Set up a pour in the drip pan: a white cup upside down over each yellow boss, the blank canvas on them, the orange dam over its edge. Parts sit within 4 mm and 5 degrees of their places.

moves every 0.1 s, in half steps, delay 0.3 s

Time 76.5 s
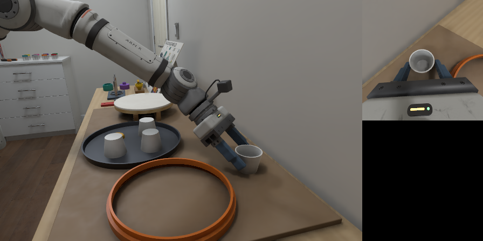C521 R538570365565567464452500412066e418484382

hold
R500498500
hold
R500498500500500500497
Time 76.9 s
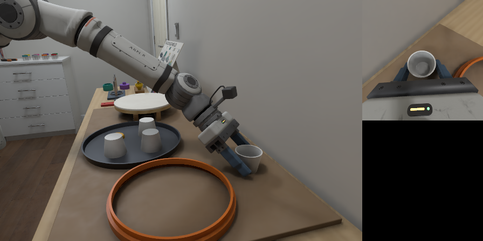C521 R540572364565567464452500412066e420488381

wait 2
R500500500500500500497
hold
R500500500500500500497
hold
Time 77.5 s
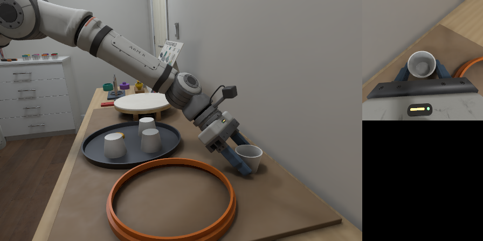C521 R540572364565567464452500412063e420488381

R500498500500498500497
hold
hold
R499500502500502500497
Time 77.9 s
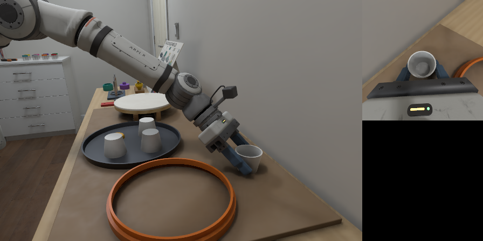C521 R540572364565567464452500412057e420489381

hold
R500500500
hold
hold
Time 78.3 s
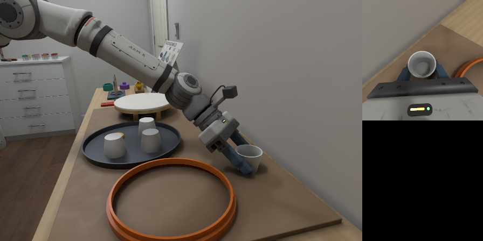C521 R540572364565567465452500412055e420488381

R493468503504502508500
R484436508510504517500
R464420523514504525500
R439432540518504530500
R422448554519506528500
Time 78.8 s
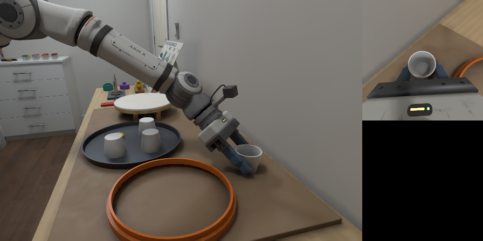C521 R540570364563569465451500413055e419487381

R410466561517506527500
R406478563516506526500
R403484563516506526500
R400486564516508526500
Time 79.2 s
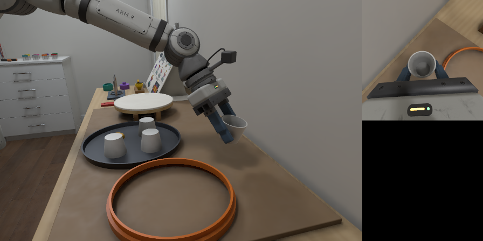C521 R528555372547583472448501414055e413474383

R400488564517508527500
R402492565519506526500
R400496564519506526500
R399498565519506526500
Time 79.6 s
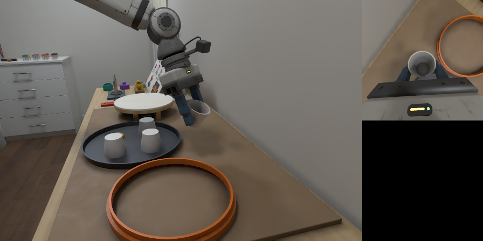C521 R507551385530594481444501417055e404461386

R399502565517506524500
R400506564517508524500
R402510565519508526500
R402514565519506526500
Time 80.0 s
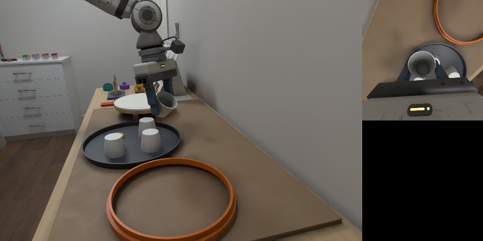C521 R486549399511599493441501419055e396452389

R402518565519506526500
R400522564520506524500
R403526563520506524500
R404528562518506523500
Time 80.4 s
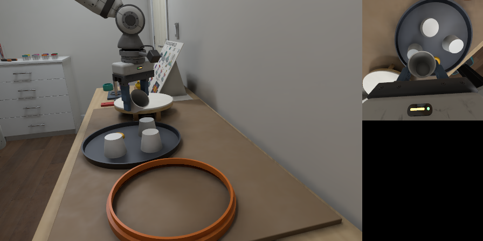C521 R462551415491599508437501423055e388445392

R407532561518506523500
R413536556519506521500
R426540548518506520500
R447550533514506518500
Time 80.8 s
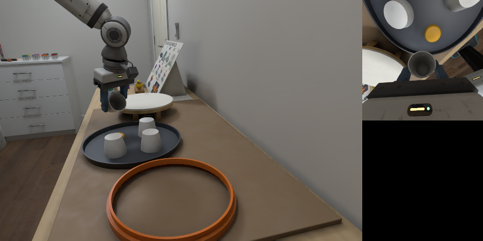C521 R441556429476594523433501426055e385443395

R470556518511504515500
R488548506507502510500
R497534500505502503500
R498518499
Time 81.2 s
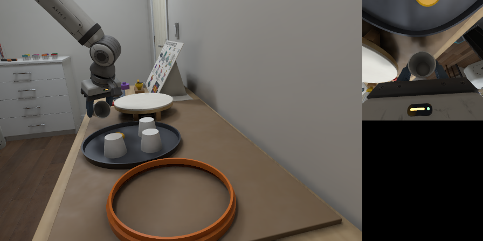C521 R428564438466588534430500428055e387446397

R498506499502500501500
hold
hold
R500504500498500499515
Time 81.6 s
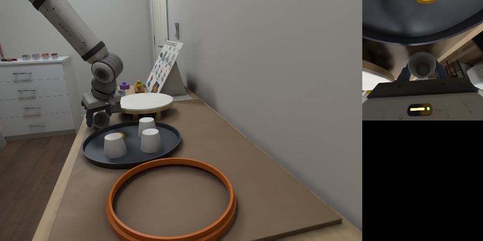C521 R427572438463585538429500429055e392450398

hold
R500504500499500502500
hold
R498498499498500499500
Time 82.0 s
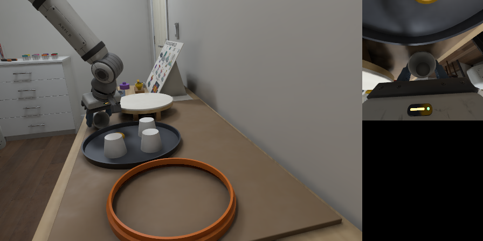C521 R427572438463585538429501429058e392450398

R500500500491500491500
R501500498483500483500
R502502497477500476500
R502502497476500475500
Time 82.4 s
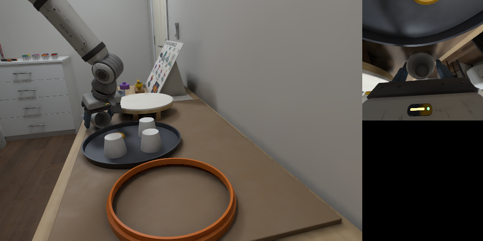C521 R427572438463585537429500429070e393451398

R502500497476500475500
R502500497474500474500
R503500495474500474500
R505500496473500476500
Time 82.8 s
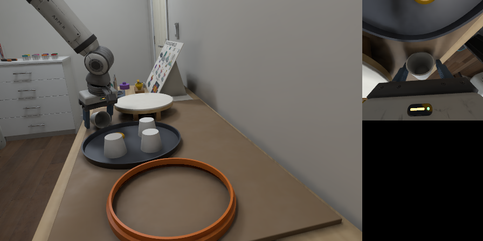C521 R427573438480596520429500429070e384445402

R504500498473500476500
R504498498474500474500
R502498497474500474500
R503498495474500474500
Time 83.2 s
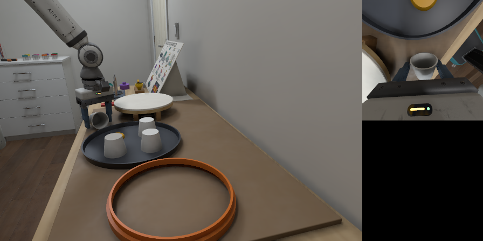C521 R428573437499600500429499429070e378442407

R505498496474500474500
R505498496474500474500
R504498498474500474500
R504498498474500474500
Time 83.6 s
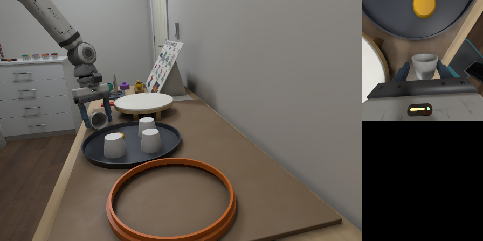C521 R429573436516597484430500429070e374441412

R504498498474500474500
R504496498474500474497
R502496497474500474500
R502496497474500474500
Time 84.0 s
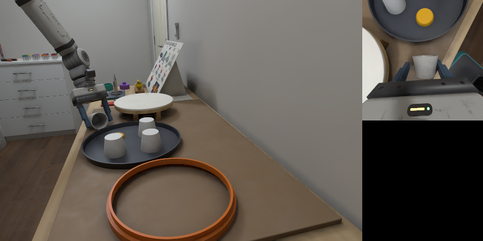C521 R429572436534588466430499429070e372443419

R502498497474500474500
R503496500476500475500
R503496500479500478500
R501496498482500480500
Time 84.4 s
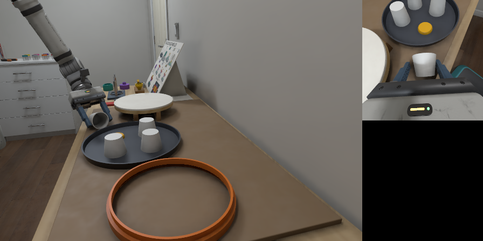C521 R430572435550571451430499429067e371448428

hold
R500500500497500498500
hold
R500500500500500500497
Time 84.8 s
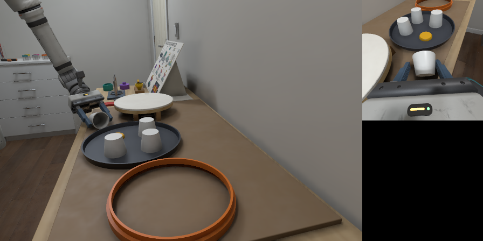C521 R430571435560555441430500429067e371454436

hold
hold
R500500500500500500497
hold
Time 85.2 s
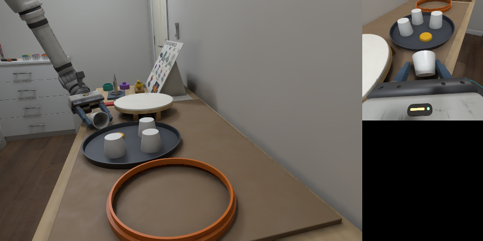C521 R430571435560554441430500429064e371455437

R500500500500500500497
hold
R500500500500500500497
hold
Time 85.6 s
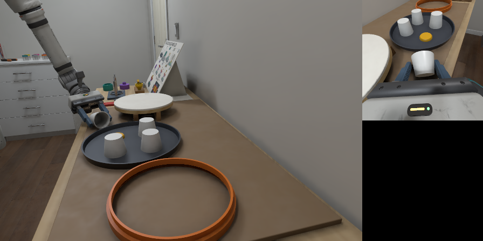C521 R430571435560554441430500429058e371455437

R500500500500500500497
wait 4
R498476499507510505500
R498454499515520510500
R499444494520526514500
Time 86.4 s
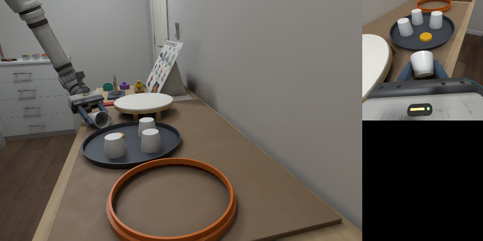C521 R430571435560554441430500429055e371455437

R502448494520528514500
R505454493522530514500
R504462491523530512500
R507472487522528511500
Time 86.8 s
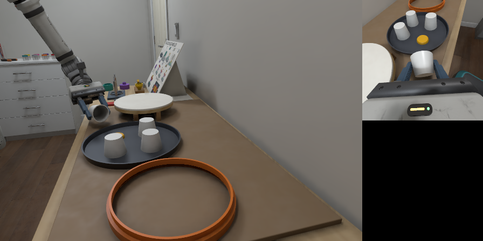C521 R430563434549563440421501438055e369448430

R508480486523528509500
R510482485523528509500
R510484485524528507500
R510488485524528507500
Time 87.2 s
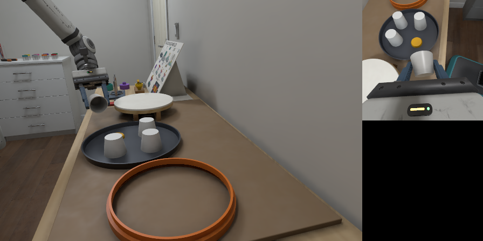C521 R431555433529577443410502457055e369443420

R510488485525528506500
R510490485525528506500
R510490485526528504500
R512492487526528501500
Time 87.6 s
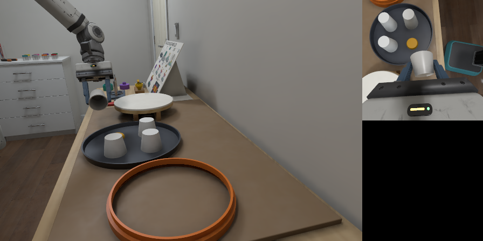C521 R434551429511589456402502480055e371439411

R513494485524528500500
R512496487524526500500
R512498487526526499500
R510498485527528497500
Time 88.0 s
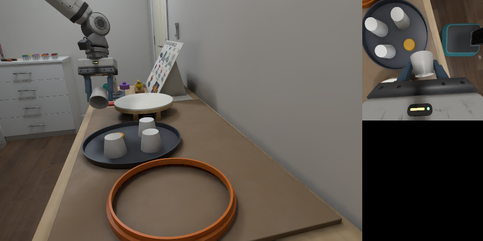C521 R436550427501596471400501500055e372438405

R513498485527528497500
R513500485526528494500
R515500486525528493500
R513500485523528492500
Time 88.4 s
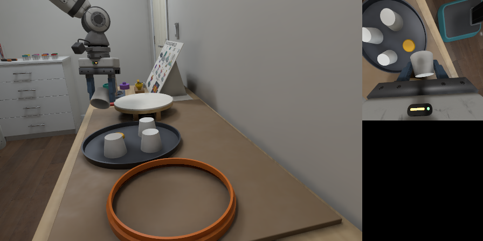C521 R439549424498599490402500521055e372436398

R515500486524526490500
R515500486525526489500
R515500486524528487500
R515500486522528486500
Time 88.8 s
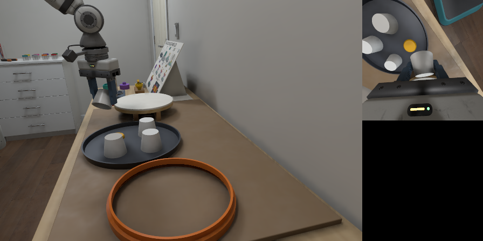C521 R442549420503600509409499541055e371434392

R515502486522528486500
R516502484522526486500
R516502484522526484500
R515502486522528484500
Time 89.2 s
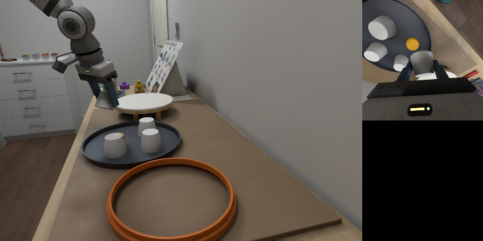C521 R446549417515596525419498559055e368432387

R513504485519526484500
R514508488518524486500
R513514489515522486500
R509522491512518487500
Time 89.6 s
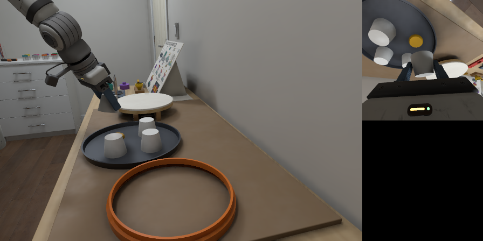C521 R450550414534587536434495575055e367431383

R505528496511516488500
R504538498510514490500
R503542500507512490500
R503526500
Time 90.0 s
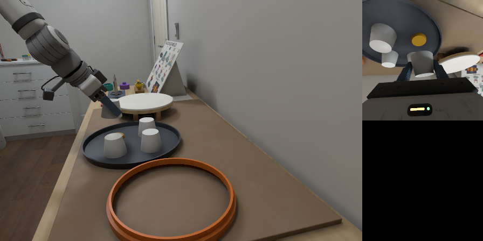C521 R452553411546580538445493583055e369432382

R501506498
hold
hold
hold
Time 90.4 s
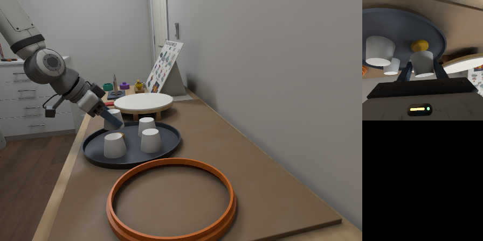C521 R452561411554575538451491587055e375435383

hold
hold
R502520501
R502538501
R502536501
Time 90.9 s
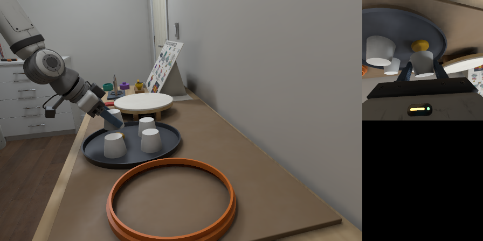C521 R452561411554575538451491587055e375435383

R500526500
R497520500
R500516500
R500510500
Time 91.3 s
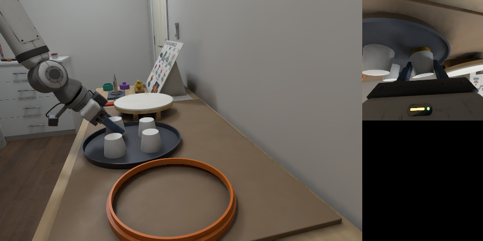C521 R453567411554575538451491587055e380439384

R500502500500500500515
hold
hold
hold
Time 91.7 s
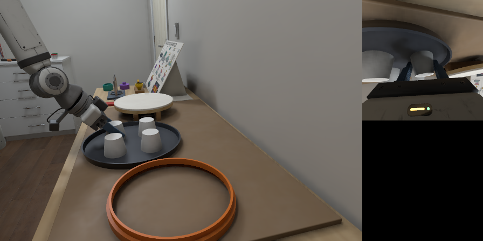C521 R453570411554575538451491587055e383441384

R500500500
hold
hold
hold
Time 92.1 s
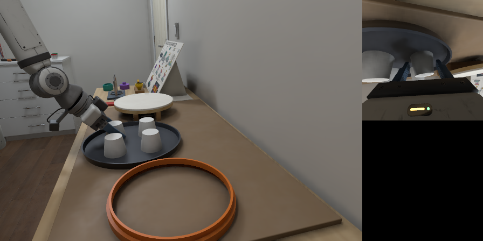C521 R453570411554575538451491587070e383441384

R499468502497500500500
R497436505496498502503
R490420515487494501500
R485424524476490500504
R483442537470488498500
R482464542469488495500
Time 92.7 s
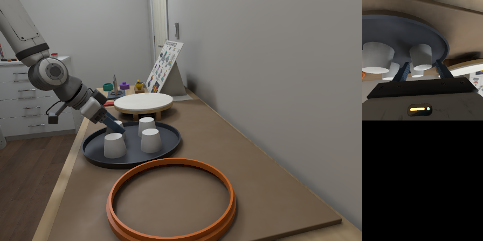C521 R452561412553577537450493586073e373434384

R487484532475490497500
R489494522484492498500
R488498516488494499500
R491498516488494499503
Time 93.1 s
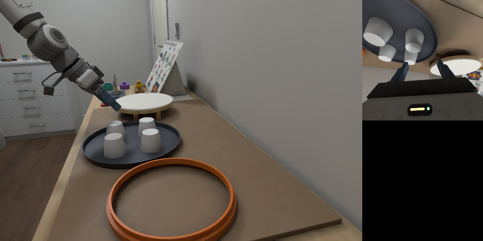C521 R449551419552581525444511582076e363430388

R494498518490494497500
R493498520488494496505
R488494531480490493500
R481490543474486489500
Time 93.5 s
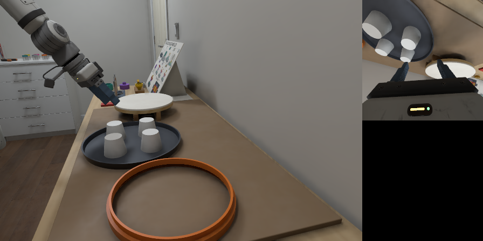C521 R446550423552583519440520577076e360429391

R479490549470486486500
R481490548470486486500
R482488549469486485500
R482488549470486483500
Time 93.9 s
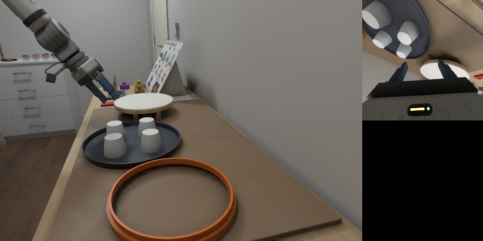C521 R443548431556582509435537566081e357429397

R481488550471486482500
R481488550474486481500
R482488549476486478500
R482488549476488475500
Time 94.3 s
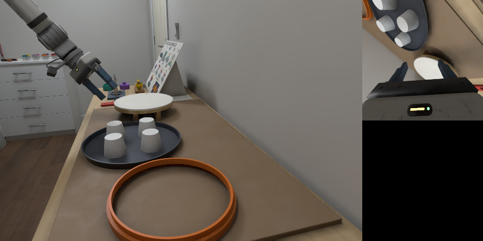C521 R440546440564577499435556551081e356430402

R483486552476488475500
R483486552479486475500
R483486552480488473500
R483486552481488472500
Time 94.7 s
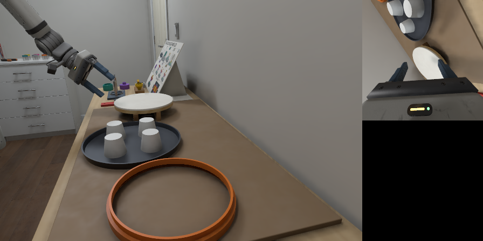C521 R435543451576564492441574532081e354432412

R483486552482488470500
R483488547484488471500
R486498537487492473500
R493506524491494479500
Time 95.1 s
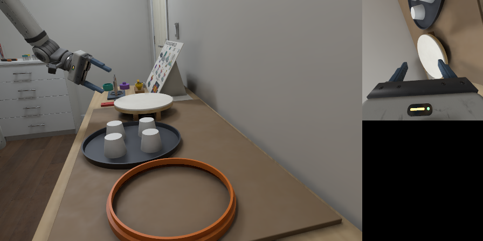C521 R431540462588546491456589514081e353436422

R497506510
hold
hold
hold
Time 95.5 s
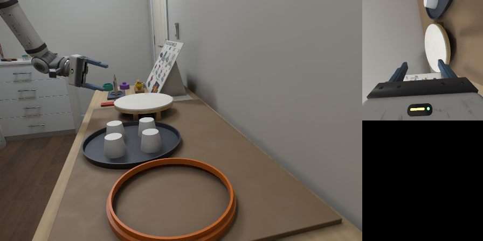C521 R429539470596527493473596502081e352443433

hold
hold
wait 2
R498526496499500494500
R496552495499500487500
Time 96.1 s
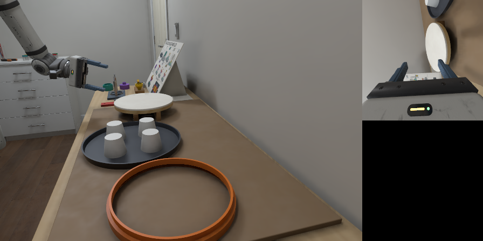C521 R428540470596526494474597502081e352443433

R498568496499500484500
R500568493499500484500
R513558492499500487500
R531544495499500492500
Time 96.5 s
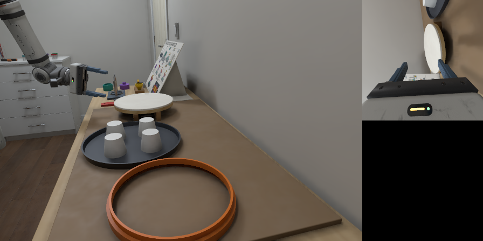C521 R428547470598520494480598501081e355448438

R543524494
R546508494
R541502495
R532500496
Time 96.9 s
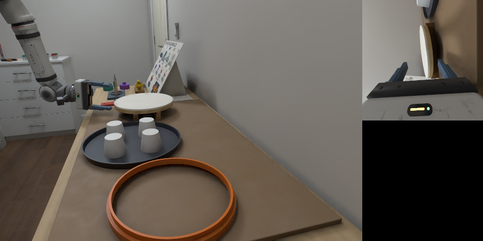C521 R432558468599512493488599500081e362461449

R518498498
hold
R499500502
hold
